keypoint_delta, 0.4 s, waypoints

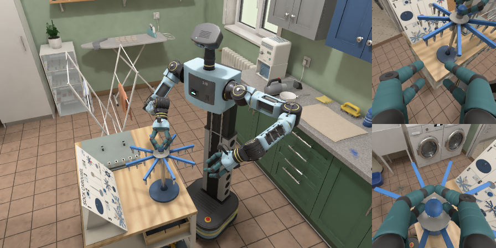R -130 829 1002, -2 63 -78, -100 0 2, 0, tips 19 -6 131, 19 8 130, -19 23 131, -19 -23 131. L 99 825 848, -74 64 19, 24 0 97, 34, tips 18 25 131, 19 -25 131, -19 -25 131, -19 25 131. Base. Camera 1155, 0 57 82, 100 1 0

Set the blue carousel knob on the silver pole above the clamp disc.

R500502500499500499499500499t500495500i500503500m500499499r500501499 L500500500501500504499500495i500500500m500500500r500500500 B500500500
